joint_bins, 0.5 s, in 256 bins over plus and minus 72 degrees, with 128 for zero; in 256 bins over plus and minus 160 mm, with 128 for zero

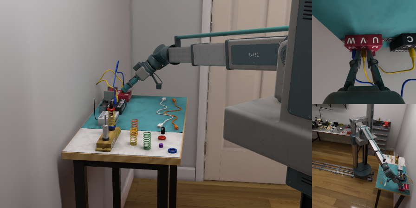R joints 10 80 201 170 46 -58 -74, 972 -15 53, 51 53 -68, -73 68 -1, 16. Torso joints 707. Base. Camera -562 971 550, 76 -57 -30, -60 -80 1

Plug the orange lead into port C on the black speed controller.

129 131 117 117 122 126 136 42 128 128 128 128
